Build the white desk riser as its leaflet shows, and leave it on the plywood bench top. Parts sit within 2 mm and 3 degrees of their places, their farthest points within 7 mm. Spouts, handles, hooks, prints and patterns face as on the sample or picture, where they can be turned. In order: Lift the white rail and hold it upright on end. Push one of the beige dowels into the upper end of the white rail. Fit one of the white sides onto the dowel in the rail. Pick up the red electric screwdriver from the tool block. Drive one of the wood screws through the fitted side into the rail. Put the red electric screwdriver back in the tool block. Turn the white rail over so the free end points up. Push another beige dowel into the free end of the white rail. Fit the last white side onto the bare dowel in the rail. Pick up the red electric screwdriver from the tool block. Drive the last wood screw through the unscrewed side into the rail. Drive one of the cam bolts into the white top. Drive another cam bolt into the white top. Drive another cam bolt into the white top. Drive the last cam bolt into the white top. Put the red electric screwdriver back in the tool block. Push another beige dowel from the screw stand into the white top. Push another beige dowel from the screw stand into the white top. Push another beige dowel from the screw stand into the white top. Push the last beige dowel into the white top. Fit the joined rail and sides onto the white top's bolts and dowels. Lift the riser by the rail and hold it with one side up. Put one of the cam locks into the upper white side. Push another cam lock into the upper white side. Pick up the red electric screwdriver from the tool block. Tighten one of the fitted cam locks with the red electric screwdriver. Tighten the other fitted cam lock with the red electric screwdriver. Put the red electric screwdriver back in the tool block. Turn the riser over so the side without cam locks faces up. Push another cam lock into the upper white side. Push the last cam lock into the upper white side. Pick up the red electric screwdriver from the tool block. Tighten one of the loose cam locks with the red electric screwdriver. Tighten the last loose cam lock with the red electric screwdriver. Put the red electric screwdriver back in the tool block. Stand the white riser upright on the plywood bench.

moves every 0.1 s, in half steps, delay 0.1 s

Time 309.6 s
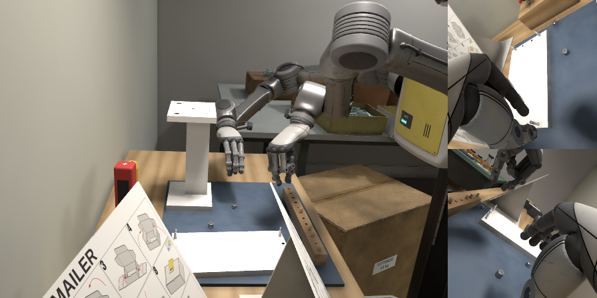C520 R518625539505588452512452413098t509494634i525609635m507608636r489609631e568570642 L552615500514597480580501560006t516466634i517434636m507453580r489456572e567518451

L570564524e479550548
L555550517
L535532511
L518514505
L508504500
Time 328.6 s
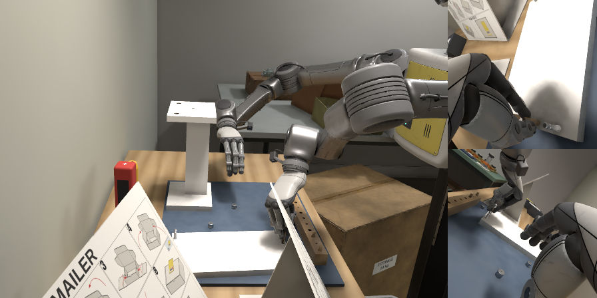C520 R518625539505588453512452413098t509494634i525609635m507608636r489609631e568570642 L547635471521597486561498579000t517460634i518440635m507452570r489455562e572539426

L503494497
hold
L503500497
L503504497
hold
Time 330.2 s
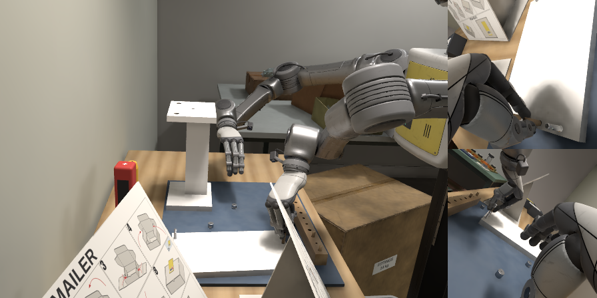C520 R518625539505588453512452413098t509494634i525609635m507608636r489609631e568570642 L547634471521597486561498579000t517460634i518440635m507452570r489455562e572539425

hold
L501502499
hold
hold
hold
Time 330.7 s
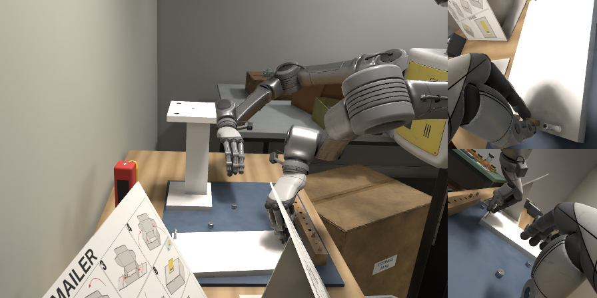C520 R518625539505588453512452413098t509494634i525609635m507608636r489609631e568570642 L547635471521597486561498579000t517461634i517440635m507452570r489455562e572539425

Lt501497499i500503499
Lt500499500i500501500
Lt500501500i500499500
hold
Lt500501500i500499500
Lt500501500i500498500
Lt500503500i500496500
hold
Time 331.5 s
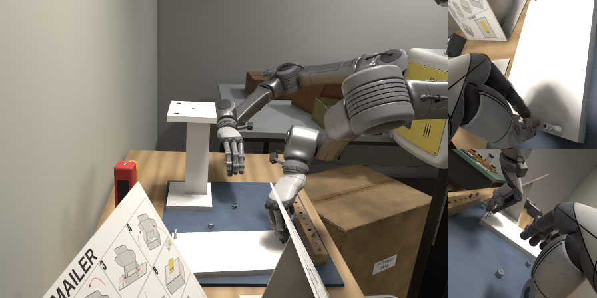C520 R518625539505588453512452413098t509494634i525609635m507608636r489609631e568570642 L547635471521597486561498579001t516462634i518439636m507452570r489455562e572539425

Li499497500m500501503r500501503
Li499498500m500501505r500501506
Lm500500505r500501506
Lm500499504r500501505
Lm500499504r500501504
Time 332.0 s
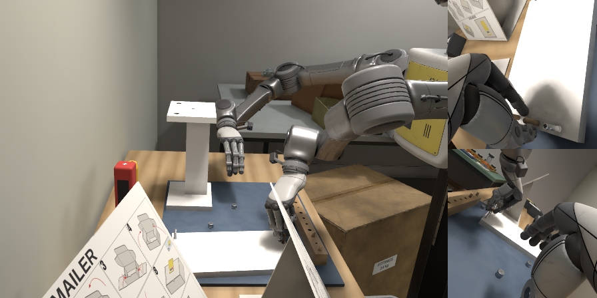C520 R518625539505588453512452413098t509494634i525609635m507608636r489609631e568570642 L547635471521597486561498579005t516465634i517434635m507453575r489456568e572539425

Lm500500502
Lm500500502
Lm500500502
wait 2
L503490500m500501501
L503482500501500501500
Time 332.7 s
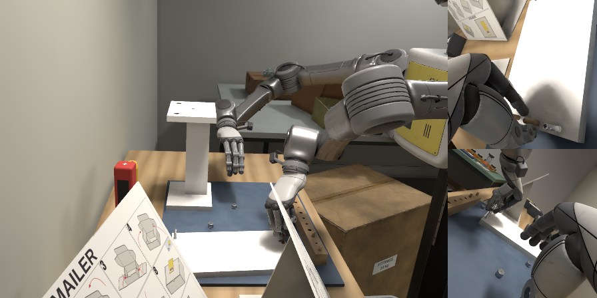C520 R518625539505588453512452413098t509494634i525609635m507608636r489609631e568570642 L547635471521597486561498579006t516465634i517434635m507452579r489457571e572539425

L506478503505500509500
L511480506511500514500
L517486509514500520500
L520494509515500524500e513506476
L515504507512500519500
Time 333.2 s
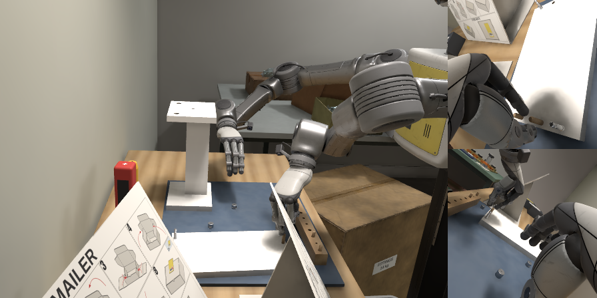C520 R518625539505588453512452413098t509494634i525609635m507608636r489609631e568570642 L549631473510599493561499579005t516465634i517434635m507453580r489457571e575538420

L508510503507500510500
L504514501
L503516500501500501500
L503520500
L503522500
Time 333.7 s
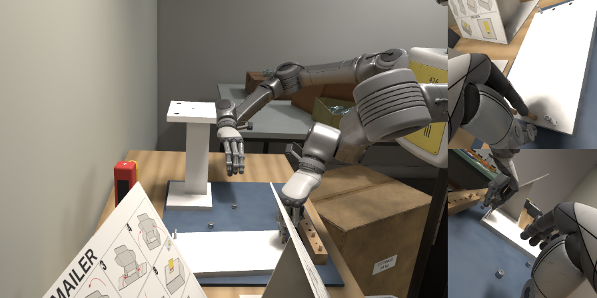C520 R518625539505588453512452413098t509494634i525609635m507608636r489609631e568570642 L550633474502600498561501579005t516465634i517434635m507453580r489457571e576541419

L503522500
L503522500
hold
Li500499501
hold
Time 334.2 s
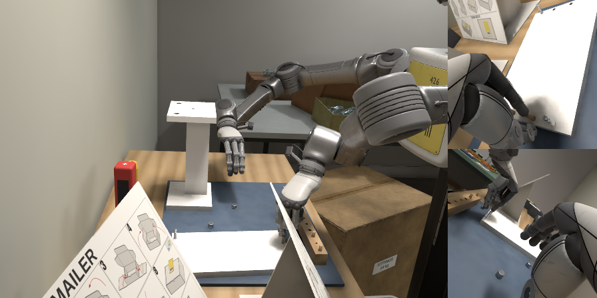C520 R518625539504588453512452413098t509494634i525609635m507608636r489609631e568570642 L549634474501600497561502579005t516465634i517435635m507453580r489457571e576542419

Li500498501
hold
L504522501
Li500497501
L504516501
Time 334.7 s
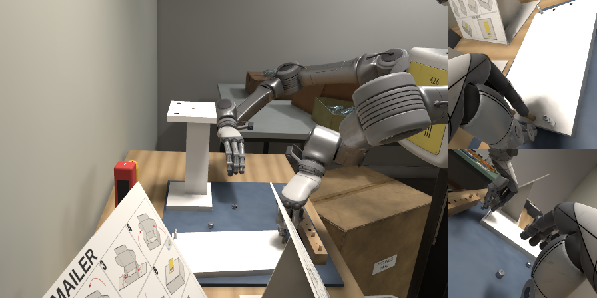C520 R518625539504588453512452413098t509494634i525609635m507608636r489609631e568570642 L549634474501600497561502579005t516465634i517435635m507453580r489457571e576542419

L504508501i499497502
L506490500
L508474500501502496500t500501500i500497501
L523464500496500493500i500499500e500466500
L540464501492500489500t500501500i500501499e496468513
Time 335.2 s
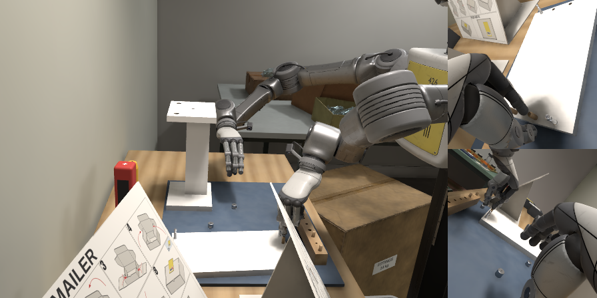C520 R517625539505588453512453413098t509494634i525609635m507608636r489609631e568570642 L550631474503600497562500579007t516465634i516432636m507453580r489457571e576540419

L558476505486500483500e487478524
L566488505485500478500e482486534
L557496504486500480500
L540498501490500487500
L520498500
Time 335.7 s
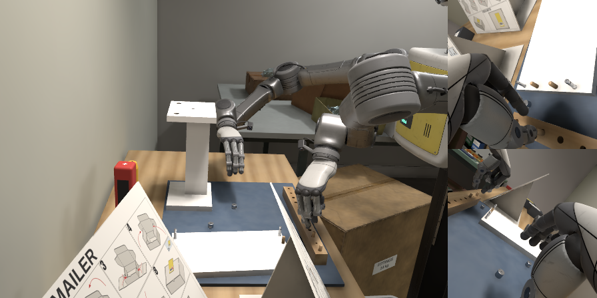C520 R518625539505588453512452413098t509494634i525609635m507608636r489609631e568570642 L565627474518597486562500579007t516466634i517433636m507453580r489457571e573534425

L508498500497500497500
hold
hold
L503510500
L503522500
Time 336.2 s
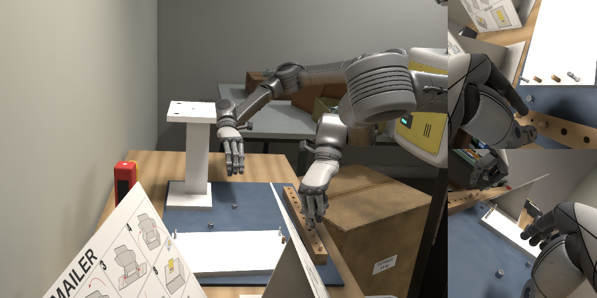C520 R518625539505588453512452413098t509494634i525609635m507608636r489609631e568570642 L566627474519597485562500579007t516466634i517433636m507453580r489457571e572535426

L503530500
L503530500
L504524499
L504514499
L503506500
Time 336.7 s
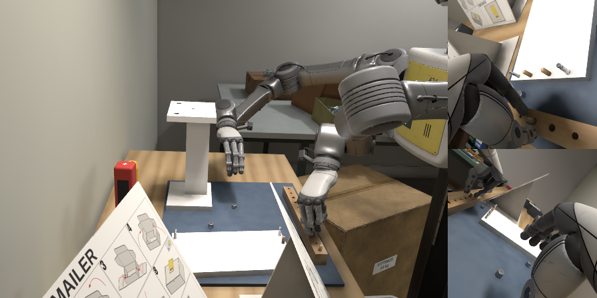C520 R518625539505588453512452413098t509494634i525609635m507608636r489609631e568570642 L566634474519597485562500579007t516466634i517433636m507453580r489457571e572540427

hold
L501500499
Lt500499500i500502500
Lt501496500i501505500
Li501505500
Lt501496500i501506500
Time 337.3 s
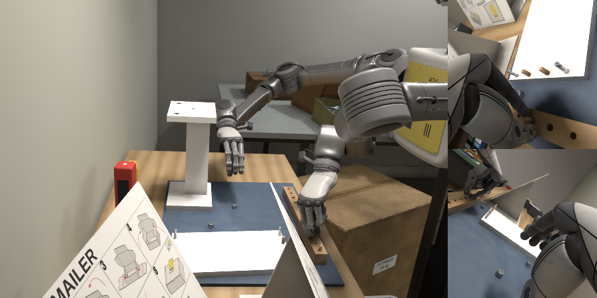C520 R518625539505588453512452413098t509494634i525609635m507608636r489609631e568570642 L566634475519597485562500579002t516463634i517437636m507453580r489457571e572541427

Lt500496500i500505500
Li500506500
Lt500499500i500503499
Lt500495498i501507497m500500499r500500499
Lt500494497i501508496m500500496r500500497
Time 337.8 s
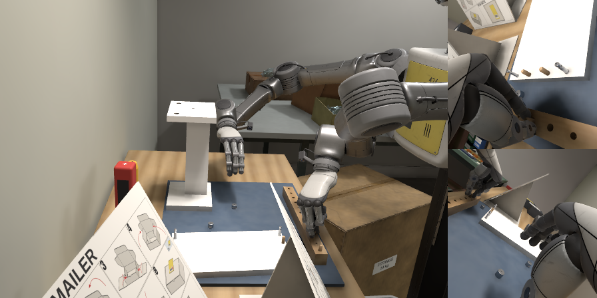C520 R518625539505588453512452413098t509494634i525609635m507608636r489609631e568570642 L566634474519597485562500579000t517462635i517441636m507453580r489457571e572541427

Lt501492497i501505497
Lt501492497m500500497r500500497
Lt500493498m500500497r500500497
Lt500494499i501507498m500500497r500500497
hold
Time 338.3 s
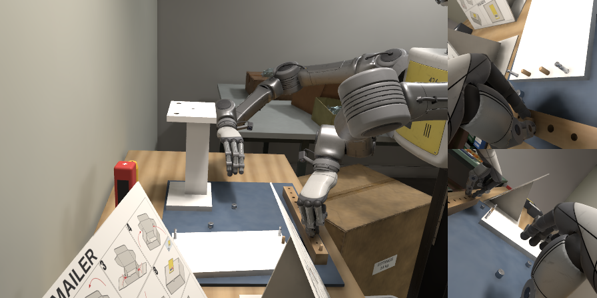C520 R518625539505588453512452413098t509494634i525609635m507608636r489609631e568570642 L566634475519597485562500579000t517461634i517441635m507453574r489457566e572541427

L501496499t500494499m500500497r500499497
L503490500
L503484500
L501476499t500494498m500499498r500499499
L501468499
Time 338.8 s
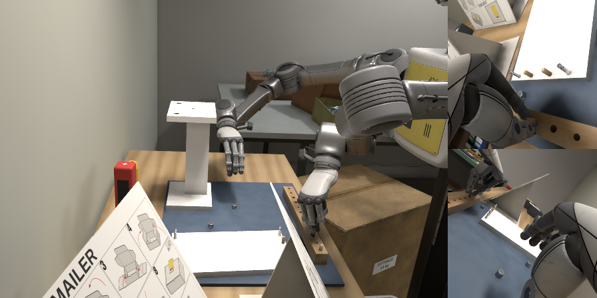C520 R518625539505588453512452413098t509494634i525609635m507608636r489609631e568570642 L566632475519597485562500579000t517461634i517441636m507453571r489456563e572540426

L497462497
L480464494
L459470487
L433482479e510476487
L416496473e507486493
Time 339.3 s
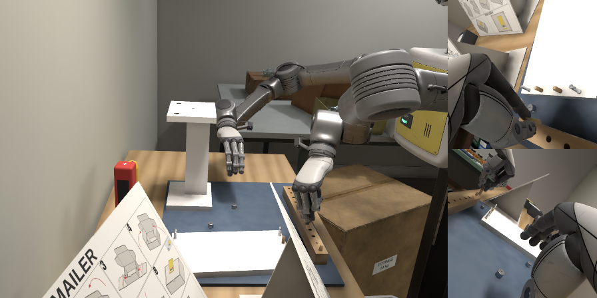C520 R518625539505588453512452413098t509494634i525609635m507608636r489609631e568570642 L558624472519597485562500579000t517461634i517441636m507452570r489455562e574532424

L403502471
L402504470
L400504468
L400504468
L402504470e490510515
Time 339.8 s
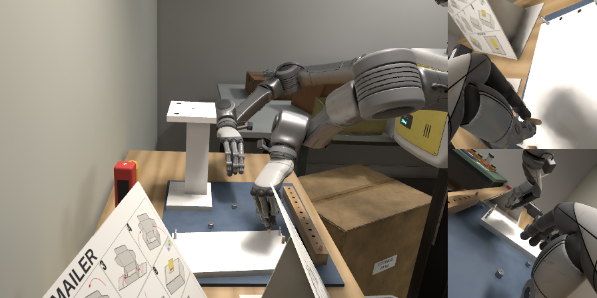C520 R518625539504588453512453413098t509494634i525609635m507608636r489609631e568570642 L532625465520597485561499579000t517461634i517441636m507452570r489455562e574533423

L400504471e487510521
L400504471e485518522
L399504470e482526528
L400504468e481530532
L400504468e479532539
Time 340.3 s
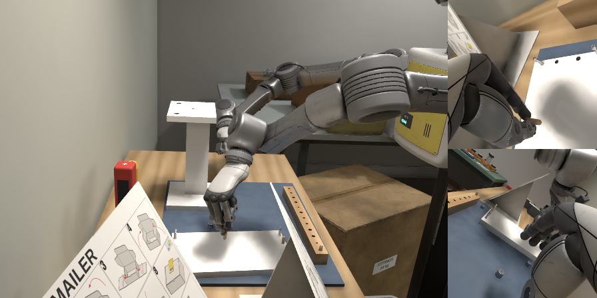C520 R518625539505588453512453413098t509494634i525609635m507608636r489609631e568570642 L505626457520597485561499579000t517461634i517441636m507452570r489455562e570537430

L403506471e476538548
L411508474e476540553
L430514479t500494498r500499499
L452522485t500494498
L479522493500500503500t500494498
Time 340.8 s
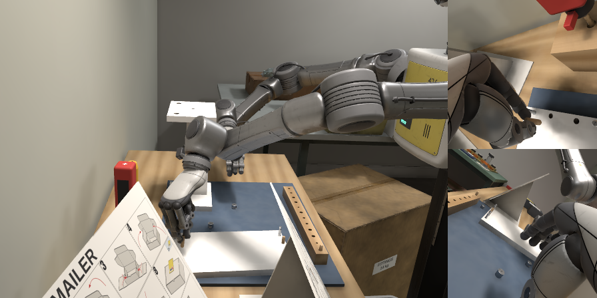C520 R518625539505588453512452413098t509494634i525609635m507608636r489609631e568570642 L485629451520597485561499579000t517461634i517441636m507452570r489454562e566545441

L496518499t500494498
Lt500494498
Lt500494498
L501500499t500494498
Lt500494499
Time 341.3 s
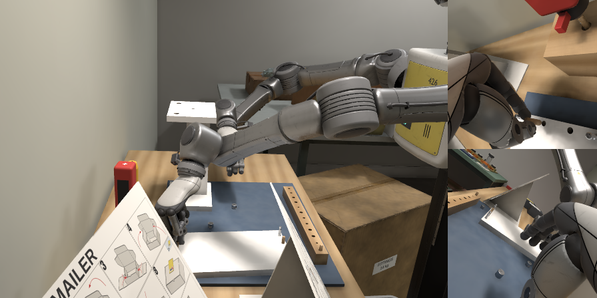C520 R518625539505588453512452413098t509494634i525609635m507608636r489609631e568570642 L484632451519597485561500579000t517461634i517441636m507452570r489454561e565547442

Lt500494499
Lt500493498
L503500500t500493498
L503504500499500499500t500493498
L503508500t500494498
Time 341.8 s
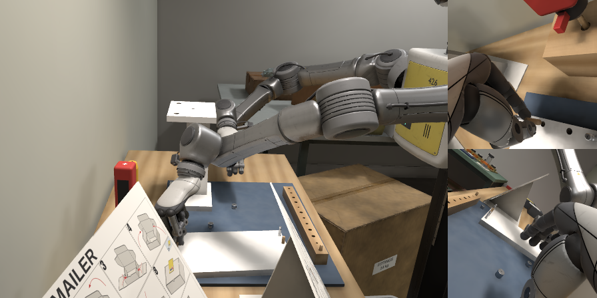C520 R518625539505588453512452413098t509494634i525609635m507608636r489609631e568570642 L483633451520597485561500579000t517461634i517441636m507452570r489454561e565548442

L503508500499500499500t500494498
L504506499t500494498
L504506499t500493498
Lt500493498
L503502497t500493498
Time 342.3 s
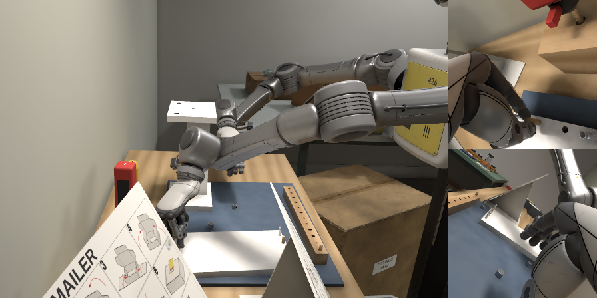C520 R518625539505588453512452413098t509494634i525609635m507608636r489609631e568570642 L484635451521597484561500579000t517461634i517441636m507452570r489454561e565550443

Lt500494498
Lt500494498
L503498500t499494498
Lt499494498
Lt500495499i501505498
Lt500498500i500502500
Lt500501500i500499500
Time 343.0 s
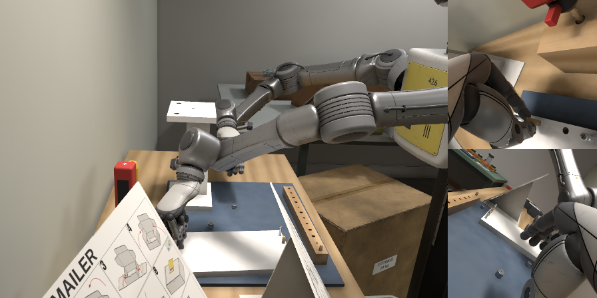C520 R518625539505588453512452413098t509494634i525609635m507608636r489609631e568570642 L483635451520597484561500579000t517461634i517441636m507452570r489454561e565550443

hold
Lt500501500
Lt500501500i500499500
Lt500503500i500497500
Lt499504500i499496500
Lt499502500m500500501r500500501
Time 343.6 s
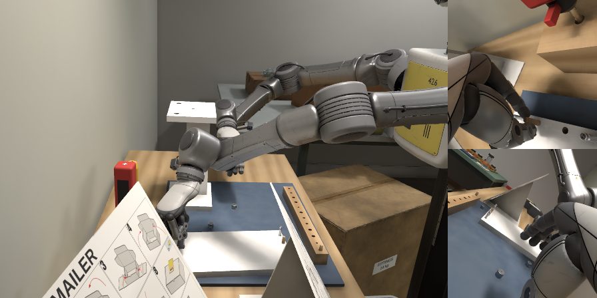C520 R518625539505588453512452413098t509494634i525609635m507608636r489609631e568570642 L483635451520597484561500579004t516464634i517437636m507452570r489454561e565550443

Li499497500m500500502r500502505
Lm500503505r500502507
Lm500502505r500502507
Lm500500503
Lm500500502r500500503
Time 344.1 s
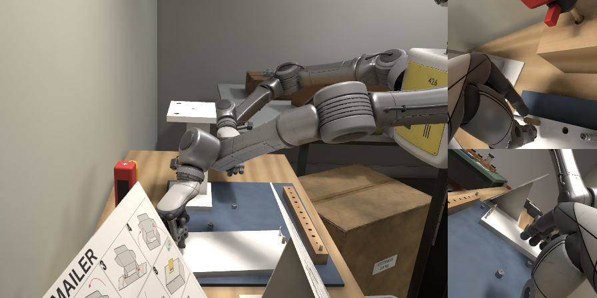C520 R518625539505588453512452413098t509494634i525609635m507608636r489609631e568570642 L483635451520597484561500579005t516465634i517434636m507453575r489457570e565550443

Lm500500502
Lm500500502
Lm500500502
Lm499500502
Lm499500502
Lm500499502
hold
L504496499
hold
L503496497
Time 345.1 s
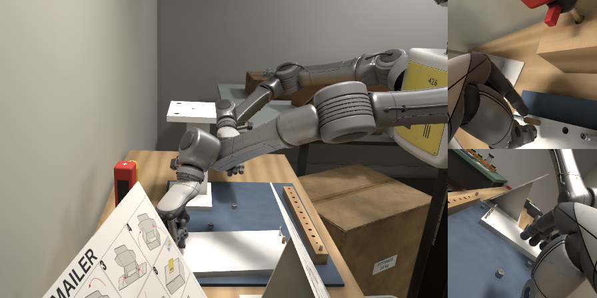C520 R518625539505588453512452413098t509494634i525609635m507608636r489609631e568570642 L484635451520597484561500579006t516465634i517434636m507453580r489456571e565550443

hold
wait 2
L504490499
L504480499501500501500
L507474502505500509500
L513478507511500514500
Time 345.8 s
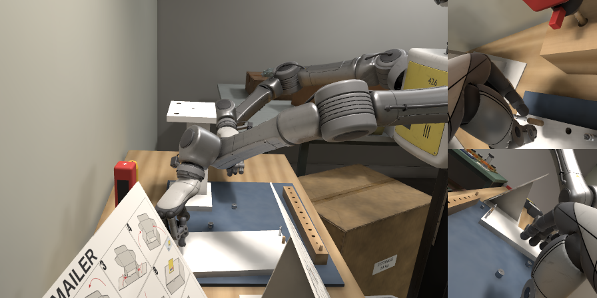C520 R518625539505588453512452413098t509494634i525609635m507608636r489609631e568570642 L484632451520597485561500579006t516465634i517434636m507453580r489456571e566547440

L517486509518500522500
L518494510519500523500e522488445
L514504506514500517500e515494466
L508510503508500509500e506508486
L504514501e500516497
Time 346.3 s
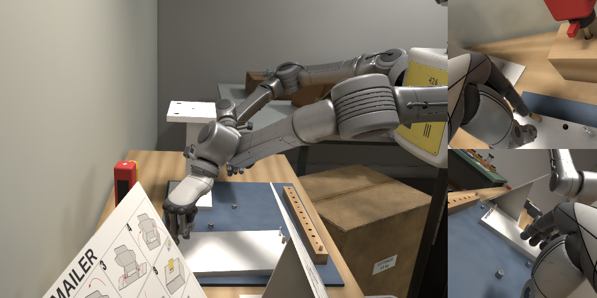C520 R518625539505588453512452413098t509494634i525609635m507608636r489609631e568570642 L486631454503600497562500579006t516465634i517434636m507453580r489456571e570544430

L503516500e494516506
L503518500
L503522500i500500499
L503522500
L503522500
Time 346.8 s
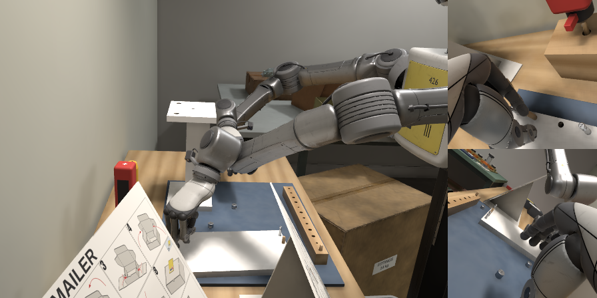C520 R518625539504588453512452413098t509494634i525609635m507608636r489609631e568570642 L486634454502600498561501579006t516465634i517434635m507453580r489456571e570546430

hold
Li500499501
hold
hold
L506510503
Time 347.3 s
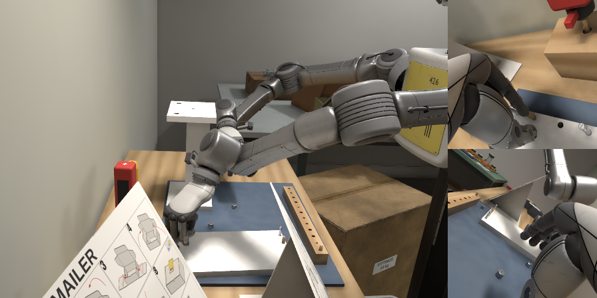C520 R518625539504588453512452413098t509494634i525609635m507608636r489609631e568570642 L486634454502600497561501579005t516465634i517435635m507453580r489456571e570547430

L506500503i500498501
L506484503501502499500i500498501
L507466502501504499500t500501500i500497501
L518458502500512500500
L532464502497520500500i499500500
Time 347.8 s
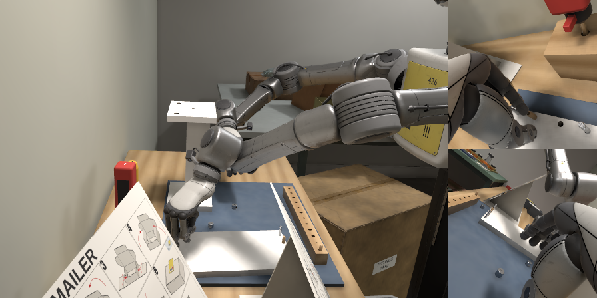C520 R517625539505588453512452413098t509494634i525609635m507608636r489609631e568570642 L486632454503600498562500578007t516465634i517432636m507453580r489456571e570544429

L545480504497528500500e522474462
L549492505497536500500e525478459
L554498507497538500500e528486457
L555500505494538500500e529486458
L556498507496538501500
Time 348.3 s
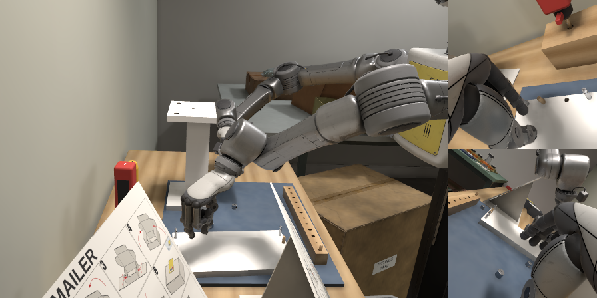C520 R518625539505588453512452413098t509494634i525609635m507608636r489609631e568570642 L498627456501600494582503557007t516466634i516432636m507453580r489456571e578536416

L556498507497538500500
L555498508496540499500
L555500505496540499500
L555500505497538500500
L555498505497538500500e533492465
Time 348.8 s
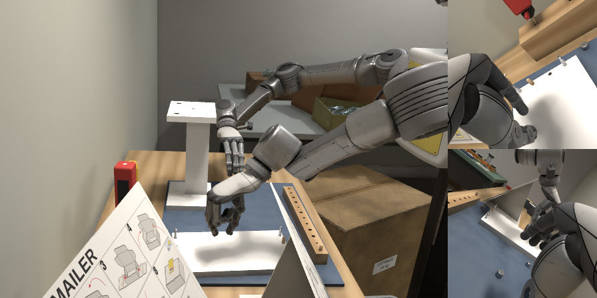C520 R518625539505588453512452413098t509494634i525609635m507608636r489609631e568570642 L512627457497599489597505524007t516466634i516432636m507453580r489456571e588535405

L555498505497538500500e533490468
L555498505497538500500e535494470
L555500502494538500500e536498468
L555500502494538500500e534498472
L555500502497540500500e536496474
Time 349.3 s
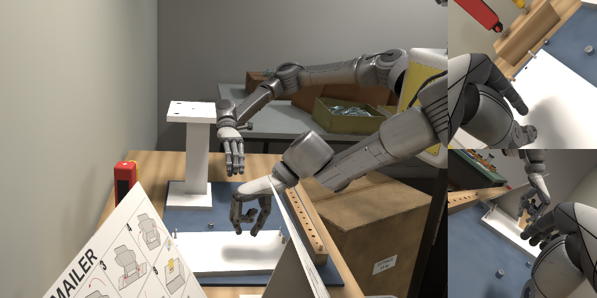C520 R518625539505588453512452413098t509494634i525609635m507608636r489609631e568570642 L526626458492599487599506490007t516466634i516432636m507453580r489456571e597533396

L557500504497540500500
L555498502497538500500
L555500502496538499500
L555500502496538499500
L555500502497538500500
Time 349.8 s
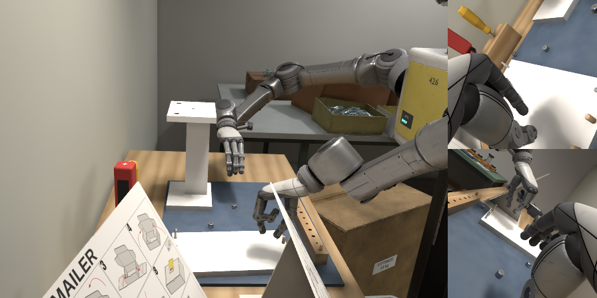C520 R518625539505588453512453413098t509494634i525609635m507608636r489609631e568570642 L538626459488598486591506459007t516466634i516432636m507453580r489456571e606532390

L555500502497538500500
L555500502494538500500
L555498502494538500500
L555498502496538499500e526482492
L554498504497540500500e523480495
